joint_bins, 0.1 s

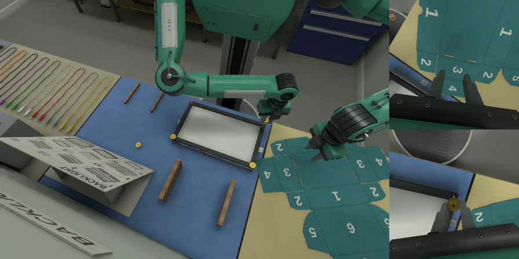R joints 57 -14 -100 92 -122 91 85, 284 225 843, 0 0 -100, -41 91 0, 22. L joints 48 79 -73 125 70 -75 -12, 401 392 901, 0 0 -100, 86 51 0, 35. Torso joints 711. Base. Camera 793 131 1549, -44 -21 -87, -38 93 -3

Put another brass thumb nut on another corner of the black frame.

127 128 127 126 127 126 127 1 128 128 128 128 128 128 128 82 128 128 128 128
